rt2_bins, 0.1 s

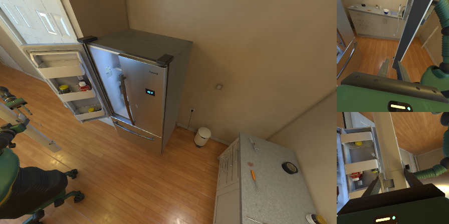R 486 -43 1424, 9 93 -34, -100 10 0, 72. L 477 149 1337, 24 -78 -58, -96 -29 -1, 26. Base. Camera 947 -1056 2131, 48 49 -72, 77 -63 8

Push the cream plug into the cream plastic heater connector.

0 128 128 128 128 128 128 111 128 128 128 128 128 128 195 120 135 129
